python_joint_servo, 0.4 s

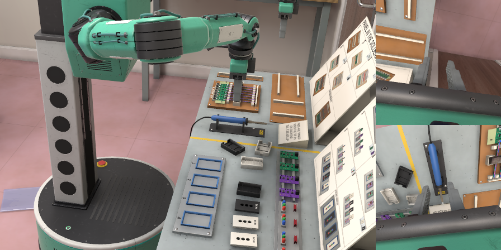R joints 120 48 -116 120 105 -77 66, 493 -209 906, 2 0 -100, 0 100 0, 32. L joints 103 46 -95 95 -81 93 -131, 618 256 933, 0 0 -100, 0 100 0, 32. Torso joints 493. Base. Camera 542 -1580 1621, -12 85 -52, 99 16 3
right.servo_j([2.103, 0.831, -2.033, 2.093, 1.833, -1.342, 1.153])
right.gripper.move(0.032)
left.servo_j([1.798, 0.795, -1.659, 1.657, -1.415, 1.629, -2.282])
left.gripper.move(0.032)
torso.move(0.493)
base.move(0.000, 0.000, 0.000)

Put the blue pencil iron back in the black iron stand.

right.servo_j([2.108, 0.828, -2.022, 2.076, 1.867, -1.365, 1.137])
